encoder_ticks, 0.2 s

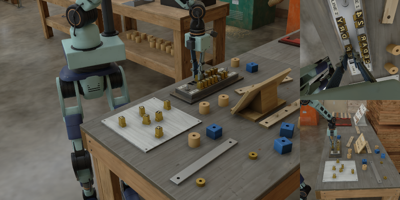R joints -41 41 18 97 -17 44 -44, 334 424 58, 0 0 -100, 93 36 0, 19. Torso joints 399. Base. Camera 1637 -174 704, -85 24 -47, 31 95 -7
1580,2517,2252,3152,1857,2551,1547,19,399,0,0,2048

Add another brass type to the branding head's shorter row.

1579,2520,2251,3153,1856,2547,1548,12,399,0,0,2048
